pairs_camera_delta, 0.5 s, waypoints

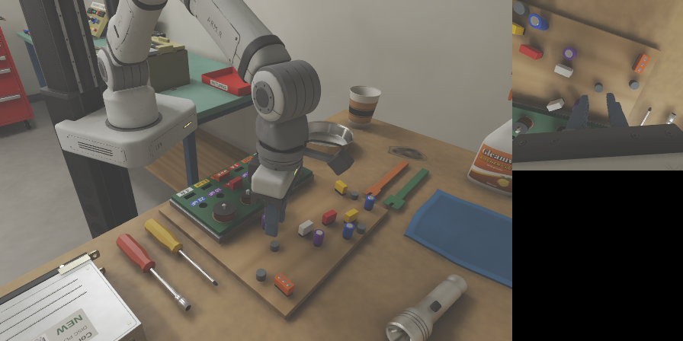R 32 85 543, -3 83 56, -37 51 -78, 27. Camera 443, 2 -83 -55

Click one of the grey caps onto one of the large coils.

position x=+1 y=+39 z=+23 rotation rx=-0.3 ry=-0.1 rz=-0.4
